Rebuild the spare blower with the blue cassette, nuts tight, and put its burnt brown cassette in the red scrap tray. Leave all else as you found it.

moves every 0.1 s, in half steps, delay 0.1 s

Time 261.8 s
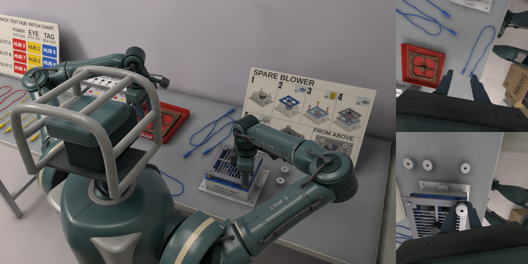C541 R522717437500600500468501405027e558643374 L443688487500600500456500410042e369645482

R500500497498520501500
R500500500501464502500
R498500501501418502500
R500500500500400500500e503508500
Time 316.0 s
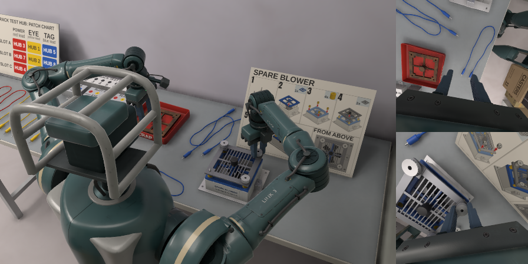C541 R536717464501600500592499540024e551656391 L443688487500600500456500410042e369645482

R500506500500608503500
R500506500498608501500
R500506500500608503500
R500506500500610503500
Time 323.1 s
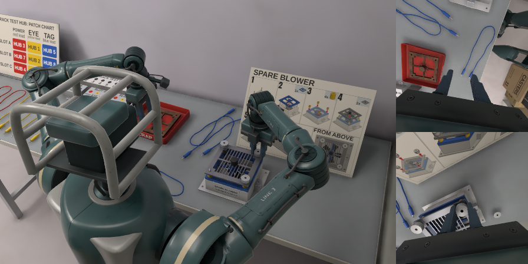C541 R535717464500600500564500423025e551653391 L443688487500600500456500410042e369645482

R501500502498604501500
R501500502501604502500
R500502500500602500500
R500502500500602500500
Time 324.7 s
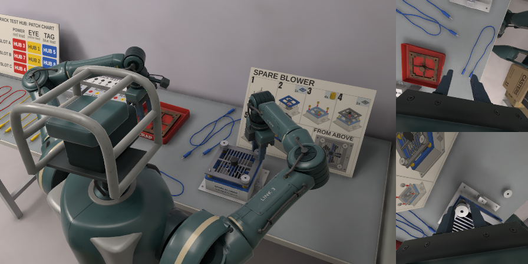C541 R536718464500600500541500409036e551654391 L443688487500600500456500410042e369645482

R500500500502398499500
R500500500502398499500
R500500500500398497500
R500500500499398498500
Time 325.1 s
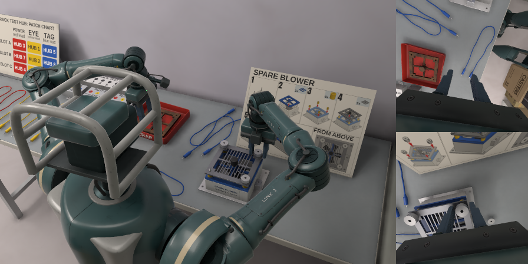C541 R536718464500600500597500474036e551655391 L443688487500600500456500410042e369645482

R498500501500396500500
R500500500502398499500
R502500499502398499500
R500500500500398500500
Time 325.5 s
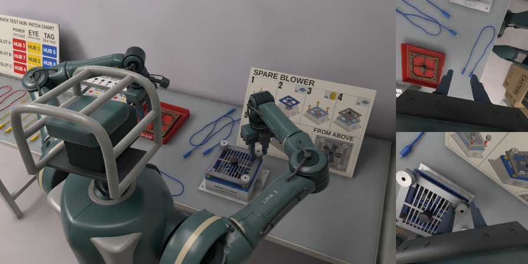C541 R536717464500600500587500550036e552657391 L443688487500600500456500410042e369645482

R501500502500398500500e498500504
R498500501502396499500
R500500500502398499500
R502500499502398499500
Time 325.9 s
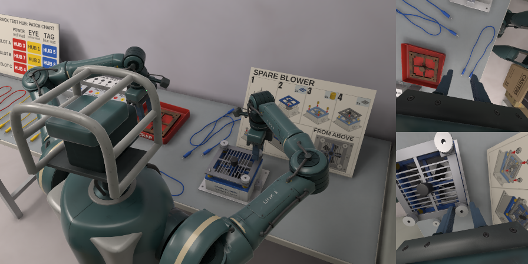C541 R535718464500600500526500597036e552658391 L443688487500600500456500410042e369645482

R500500500502398499500
R500502500499398498500
R500500500499398498500
R498500501502398499500
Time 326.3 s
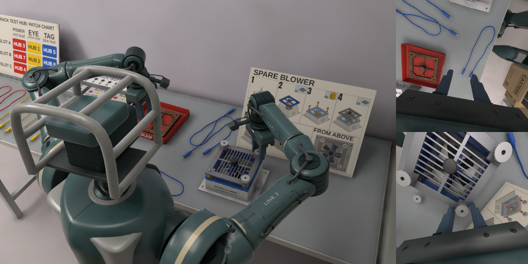C541 R536718464500600500450500587036e552660391 L443688487500600500456500410042e369645482

R500500500502396499500
R500500500500396500500
R500500500500398500500
R500500500502406499485e500496500
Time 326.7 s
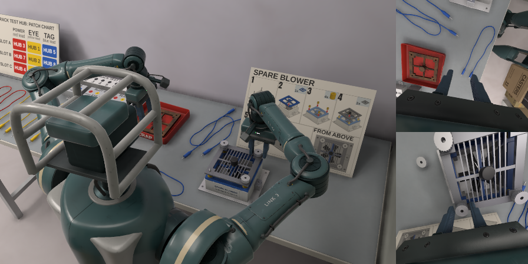C541 R535718464499600500403499526036e552661391 L443688487500600500456500410042e369645482

R502500499500438497500
R500500500499474498500
R500500500500494500500
hold
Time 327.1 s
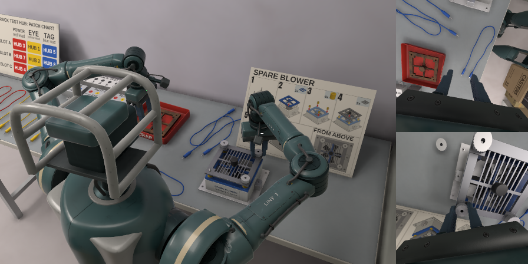C541 R536718464500600500400500497026e552660391 L443688487500600500456500410042e369645482

R500500500500500500493
hold
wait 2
R500500500500544500500
R500500500498588501500
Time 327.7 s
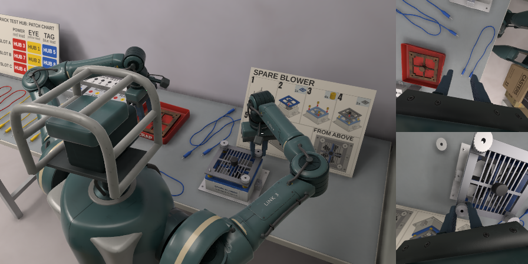C541 R536718464500600500401500510026e552660391 L443688487500600500456500410042e369645482

R500500500500602503500
R500500500501602502504
R500500500500602500500
R500500500500604503500
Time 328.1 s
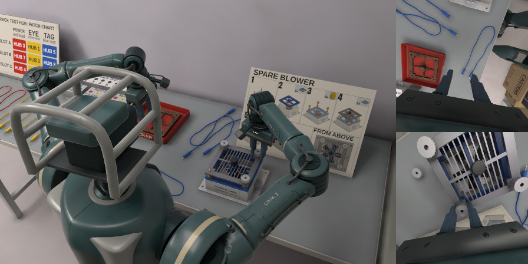C541 R536718464500600500436500577026e552660391 L443688487500600500456500410042e369645482

R500500500500604503500
R500500500500602500500
R500500500500602500500
R500500500500602500500e498490501
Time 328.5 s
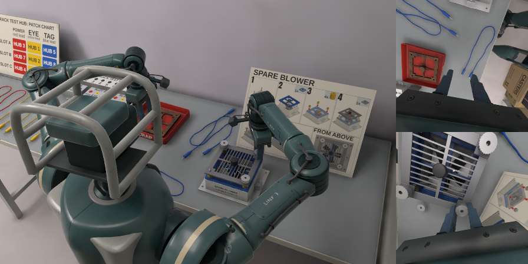C541 R536718464500600500509500600026e552659391 L443688487500600500456500410042e369645482

R500500500500604503500
R498500501500604503500
R500500500498602501500
R500500500500602500500
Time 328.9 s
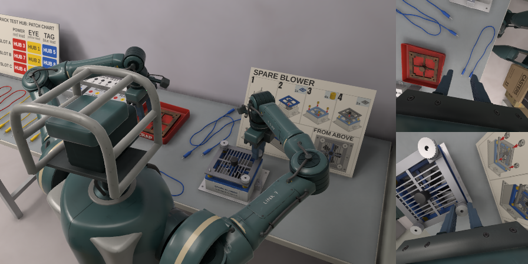C541 R536718464500600500577500564025e552658391 L443688487500600500456500410042e369645482

R500500500500604500500
R500500500498602501500e495486504
R500500500498602501504
R500500500498604501500
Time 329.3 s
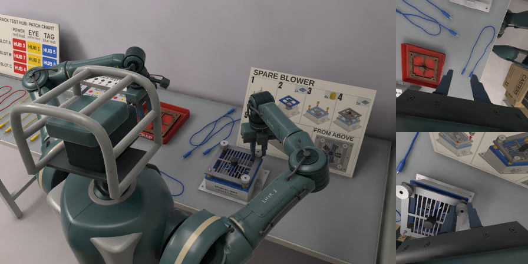C541 R536718464500600500600500491025e551655391 L443688487500600500456500410042e369645482

R500500500498604501500
R500500500500602503500
R500500500500602503500
R500500500500602503500
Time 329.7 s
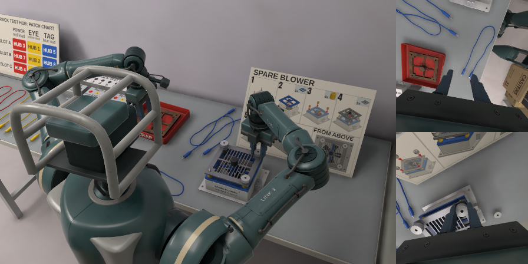C541 R536718464501600500571500430025e551654391 L443688487500600500456500410042e369645482

R500500500500604503500
R500500500498602501500
R500500500498602501500
R500500500498602501500
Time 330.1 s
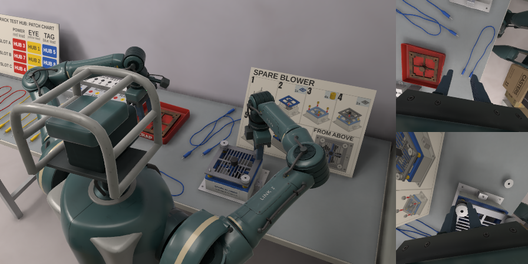C541 R536718464500600500491500400025e550652392 L443688487500600500456500410042e369645482

R500500500498604501500
R500500500498596501511e494484502
R500500500498562501500
R500500500498518501500
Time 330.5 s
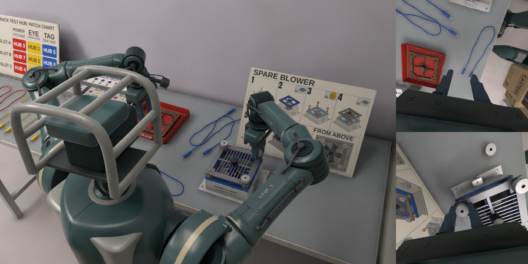C541 R535718464500600500432500427036e549649392 L443688487500600500456500410042e369645482

R500502500500464500500
R500502500502418499500
R502500499500400500500
R500498500500398500500
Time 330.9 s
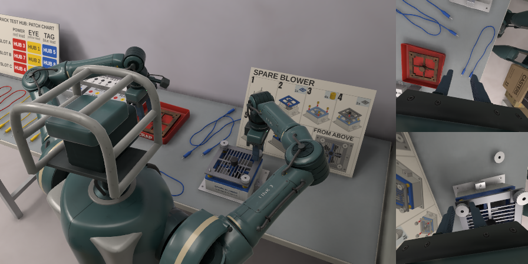C541 R536718464500600500465500406036e550651392 L443688487500600500456500410042e369645482

R500500500502398499500
R500502500502398499500
R500500500502398499500
R500498500500398500500
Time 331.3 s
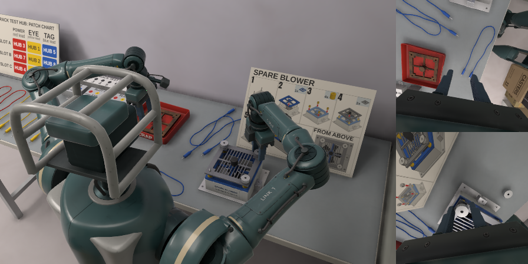C541 R536718464500600500550500413036e551654391 L443688487500600500456500410042e369645482

R500500500500396500500
R500502500502398499500
R500500500502398499500
R500498500502398499500e500500500
